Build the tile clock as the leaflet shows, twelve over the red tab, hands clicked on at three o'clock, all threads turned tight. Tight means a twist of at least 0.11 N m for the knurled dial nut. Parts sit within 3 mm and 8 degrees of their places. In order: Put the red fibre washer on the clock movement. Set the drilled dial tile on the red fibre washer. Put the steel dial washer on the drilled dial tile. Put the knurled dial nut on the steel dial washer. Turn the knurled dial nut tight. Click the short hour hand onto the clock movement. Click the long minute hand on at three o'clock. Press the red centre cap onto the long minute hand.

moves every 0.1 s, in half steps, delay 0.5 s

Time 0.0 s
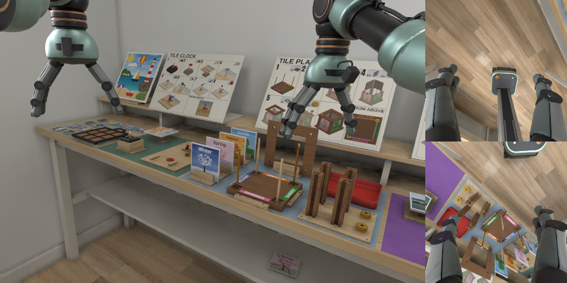C518 R555536389500600500402500480126t500425646i512574647m488574647e567503315 L432529389500600500598500520126t500575645i512426647m488426647e441487311

R499498498 L499498498
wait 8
R501500496
R508508486500502500500
R516520473500506500500
R528536452500512500500
R539546434502518501500
R550542418502520501500
R555534407500520500500
R555524407500520500500
R550514416500520500500
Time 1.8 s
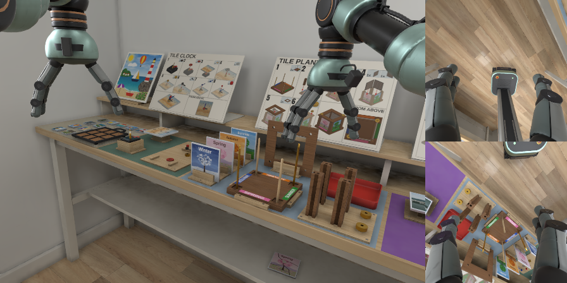C518 R556539387500600500402500482126t500425646i512574647m488574647e570504312 L432529389500600500598500520126t500575645i512426647m488426647e441487311

R542504431500520500500 L499498498
R532500447499518502500
R521500460499514502500
R513498475498510499500
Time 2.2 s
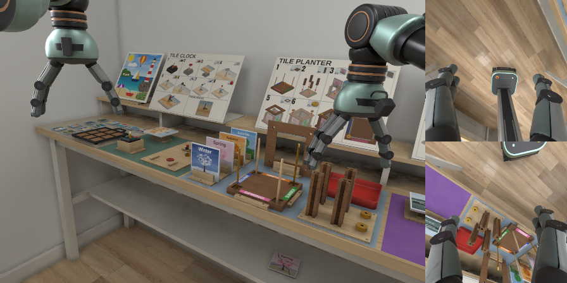C518 R566548371500600500400500496126t500425646i512574647m488574647e585507295 L432529388500600500598500520126t500575645i512426647m488426647e441487311

R506498487
hold
hold
hold
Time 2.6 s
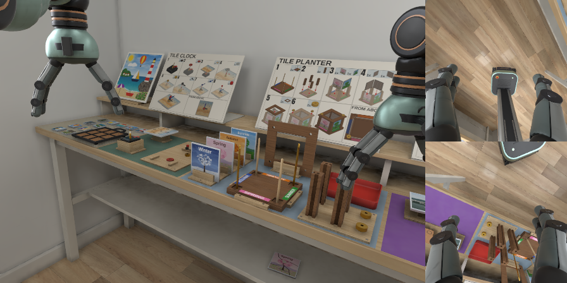C518 R576550356500600501401500511126t500425646i512574647m488574647e604500282 L433529388500600500598500520126t500575645i512426647m488426647e441487311

hold
hold
R497496495
R497494495
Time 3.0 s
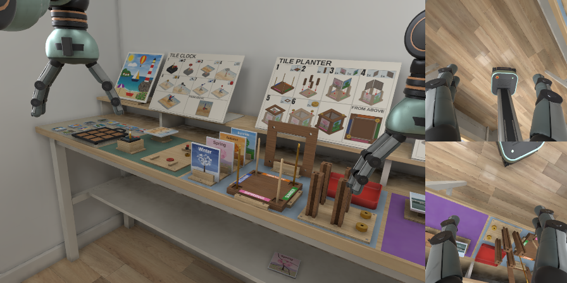C518 R578550353500600500401500515126t500425646i512574647m488574647e608497279 L432529389500600500598500520126t500575645i512426647m488426647e441486311

hold
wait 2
B501501500
B503503499
B506506497
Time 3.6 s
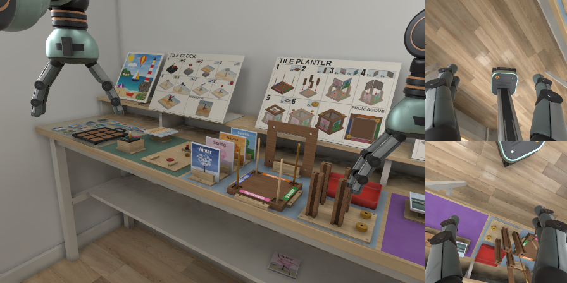C518 R577550353500600500401500515126t500425646i512574647m488574647e608497279 L433529388500600500598500520126t500575645i512426647m488426647e441487311

B510510496
B514513495
B518517494
R496498499 B521520493
B524523491
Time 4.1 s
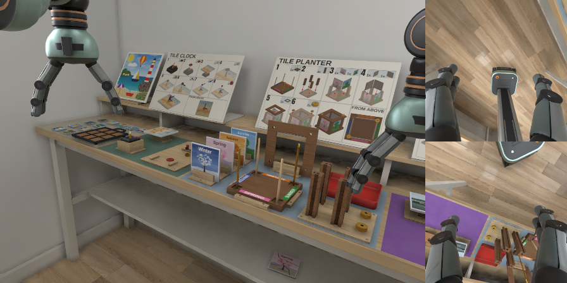C518 R577550353500600500401500515126t500425646i512574647m488574647e608497280 L432529389500600500598500520126t500575645i512426647m488426647e440487311

B526526490
B530529489
B533532488
B536534487
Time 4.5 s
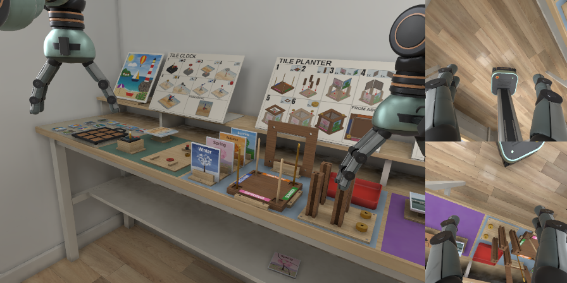C518 R573550356500600500401500516126t500425646i512574647m488574647e602497283 L428529394500600500598500518126t500575645i512426647m488426647e435486316

B538537486
B541539486
B543541485
B546544483
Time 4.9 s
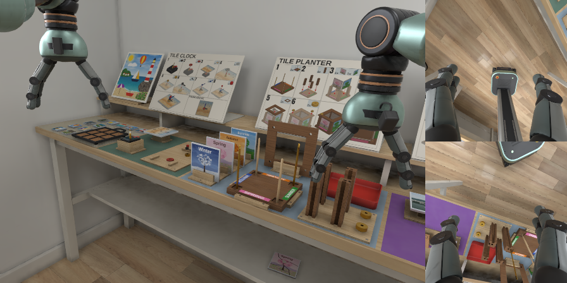C518 R563550363500600500402500519126t500425646i512574647m488574647e590497288 L420529405500600500599500515126t500575645i512426647m488426647e424486327

B547545482
B550547482
B551549482
B551549482
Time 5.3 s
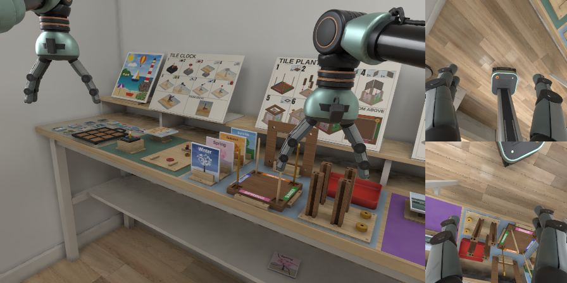C518 R549550374500600500403500523126t500425646i512574647m488574647e574497298 L408529421500600500599500511126t500575645i512426647m488426647e410486343

B554551480
B554551480
B556553480
B555552480
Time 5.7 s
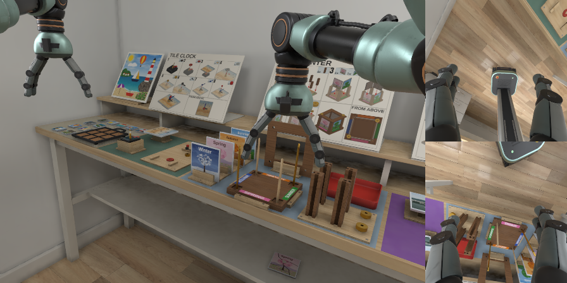C518 R534550387500600500404500528126t500425646i512574647m488574647e554497310 L395529442500600500600500506126t500575645i512426647m488426647e392486364

B557553480
B555552480
B556553480
B556553479
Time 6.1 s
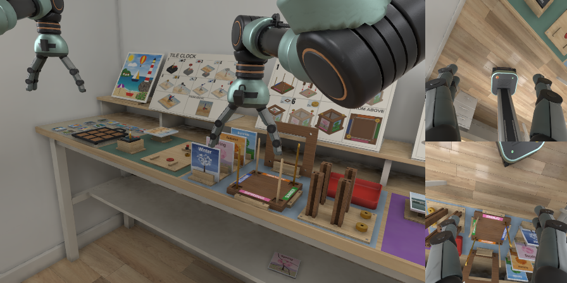C518 R516550403500600500406500534126t500425646i512574647m488574647e532497326 L381529466500600500600500500126t500575645i512426647m488426647e374486389

B554552480
B554552481
B553550481
B551548481
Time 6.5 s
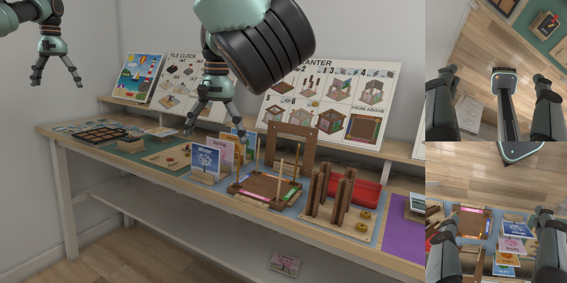C518 R499550421500600500408500539126t500425646i512574647m488574647e511497343 L368529492500600500600500495126t500575645i512426647m488426647e357486415

B550547482
B548546483
B546543484
B543541484
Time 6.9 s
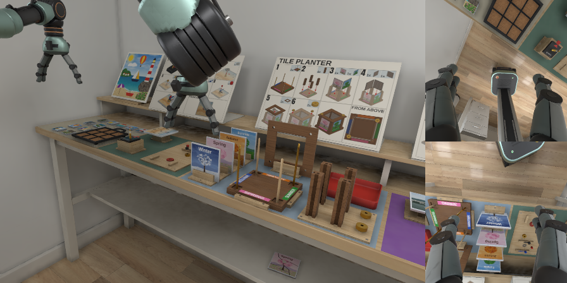C518 R484550440500600500410500545126t500425646i512574647m488574647e490497361 L357529519500600500599500489126t500575645i512426647m488426647e341487442

B541539485
B538537486
R502498494502500501500 B536535487
B533531488
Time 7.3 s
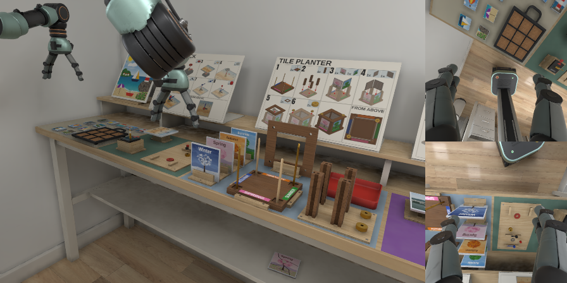C518 R470550458500600500413500549126t500425646i512574647m488574647e473497378 L348529543500600500599500483126t500575645i512426647m488426647e328487467

B530529489
B527526490
B524524491
B521520493
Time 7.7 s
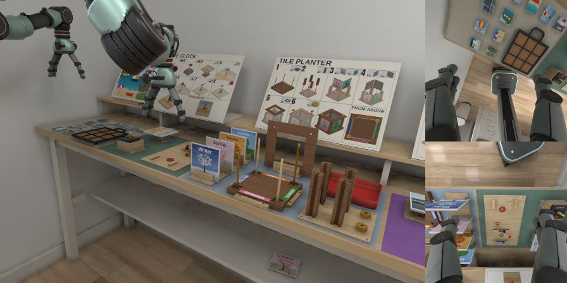C518 R460550473500600500415500553126t500425646i512574647m488574647e459497394 L341529564500600500598500479126t500575645i512426647m488426647e318487489

B517517494
B514513495
B510510496
B507507497
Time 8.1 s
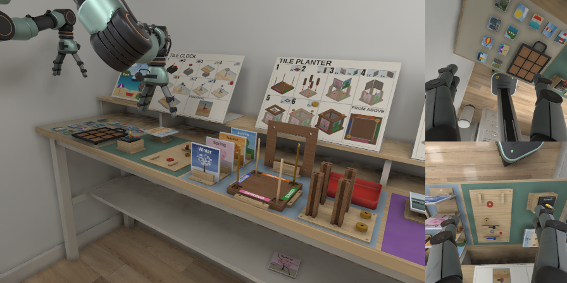C518 R453550485500600500417500556126t500425646i512574647m488574647e450497405 L337529580500600500597500476126t500575645i512426647m488426647e312487506

hold
hold
hold
hold
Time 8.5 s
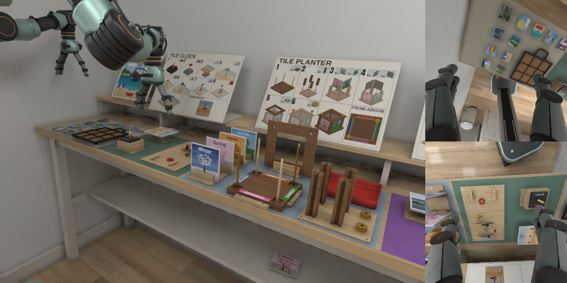C518 R449550492500600500418500557126t500425646i512574647m488574647e444497412 L335530589500600500597500474126t500575645i512426647m488426647e308487515

hold
hold
hold
hold
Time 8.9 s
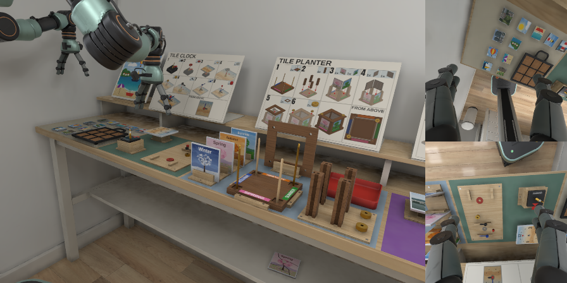C518 R448550494500600500418500558126t500425646i512574647m488574647e443497414 L335529591500600500596500473126t500575645i512426647m488426647e307487518

hold
hold
R499500498 L499500498
R498510499e497516503 L498512499e499510502
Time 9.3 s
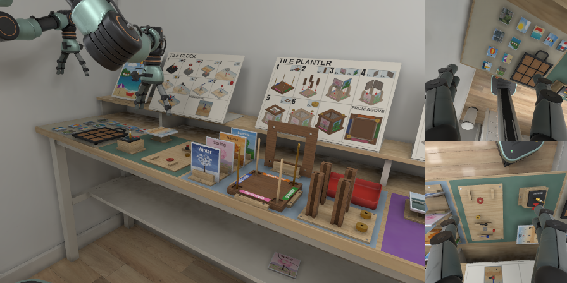C518 R448550494500600500418500558126t500425646i512574647m488574647e443497414 L335529591500600500596500473126t500575645i512426647m488426647e307487518

R496528499e499534504 L496528499e499528502
R496540499e499546504 L496540499e499540502
R498542499e499546504 L498542499e499542502
R499534498e501540504 L499534498e501536502
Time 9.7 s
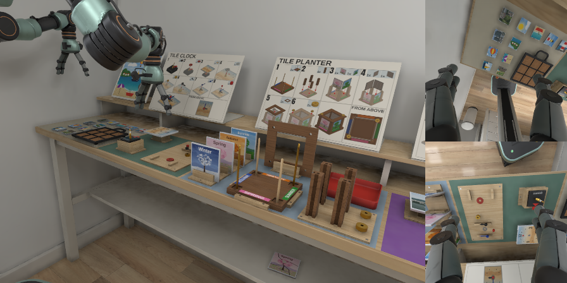C518 R448550494500600500418500558126t500425646i512574647m488574647e443497414 L335529591500600500596500473126t500575645i512426647m488426647e307487518

R499522498e499528502 L497522497e499524502
hold
hold
hold
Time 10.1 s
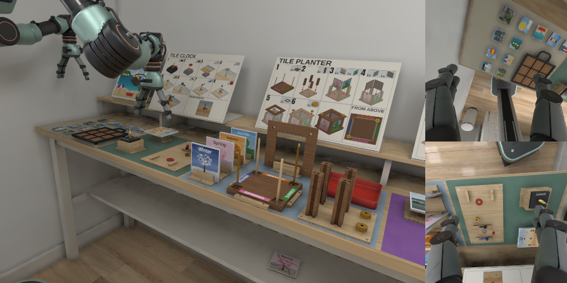C518 R448555494500600500419500558126t500425646i512574647m488574647e443502414 L335535591500600500596500473126t500575645i512426647m488426647e307492518

hold
hold
R499482498t500508500i500492500m500492500
R504468495500498500500t500512500i500488500m500488500
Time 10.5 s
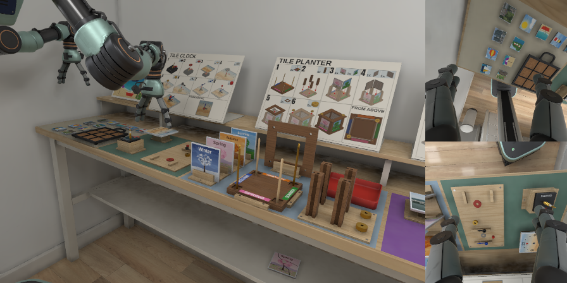C518 R448561494500600500418500558126t500425646i512574647m488574647e443508414 L335540591500600500596500473126t500575645i512426647m488426647e307498518

R522476488500486500500t500511500i500489500m500489500
R539502480500470500500t500509499i500490499m500490499
R548548476500446500500t500507500i500489500m500489500
R548588476500430500500t500506500i500489500m500489500
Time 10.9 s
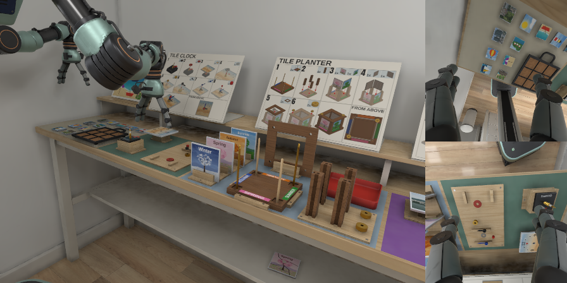C518 R448561494500600500419500558126t500425646i512573647m488573647e443508414 L335540591500600500596500473126t500575645i512426647m488426647e307497518

R541608478500420500500t500506500i500488500m500488500
R532606484501418498500t500507500i500489497m500489497
R519594491501418498500t500507499i500489492m500489492
R510574494501422498500t500508500i500487486m500487486
